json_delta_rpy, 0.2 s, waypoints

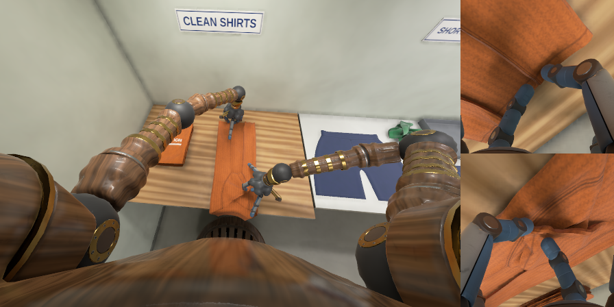R 370 -83 839, 0 38 -93, -9 92 38, 21, tips 0 -21 179, 137 0 165, 0 20 179, -146 0 158. L 860 61 840, 12 14 -98, 0 99 14, 21, tips 0 21 179, 142 0 161, 0 -20 179, -146 0 157. Base. Head 5 60. Camera 105 4 1698, 49 4 -87, 9 -100 0

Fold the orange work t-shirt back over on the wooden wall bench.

{"right": {"position": {"x": -0.7, "y": -2.3, "z": 9.3}, "rotation": {"roll": -0.9, "pitch": -0.5, "yaw": 0.5}, "grip": 0.22, "thumb": {"thumb_x": 0.0, "thumb_y": -12.0, "thumb_z": 0.0}, "index": {"index_x": 5.1, "index_y": 0.0, "index_z": -4.7}, "middle": {"middle_x": 0.0, "middle_y": 12.0, "middle_z": 0.0}, "ring": {"ring_x": -0.5, "ring_y": 0.0, "ring_z": -0.7}}, "left": {"position": {"x": -0.2, "y": 0.7, "z": 1.5}, "grip": 0.22, "thumb": {"thumb_x": 0.0, "thumb_y": 12.0, "thumb_z": 0.0}, "index": {"index_x": 3.8, "index_y": 0.0, "index_z": -3.9}, "middle": {"middle_x": 0.0, "middle_y": -12.0, "middle_z": 0.0}, "ring": {"ring_x": 0.7, "ring_y": 0.0, "ring_z": 0.5}}, "base": {"forward": 0.1, "left": 0.0, "turn_left": 0.0}}
